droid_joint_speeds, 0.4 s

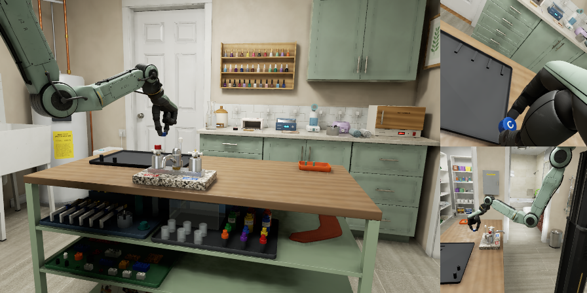R joints 17 14 100 7 -77 -10, 646 -131 997, 1 0 -100, 99 -12 1, 10, tips 19 35 149, 21 73 151, 8 54 76, -13 51 68. Torso joints 796. Base. Camera -402 -769 1143, 93 34 -17, 34 -94 2

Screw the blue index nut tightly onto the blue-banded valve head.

[0.53, 0.06, 0.11, 0.42, -0.31, -0.61, 1.00, 0.000, 0.000, 0.000, 0.000, 0.000, 0.000, 0.000, 0.000, 0.000, 0.000, 0.000, 0.000, 0.000, 0.000, 0.000, 0.000]
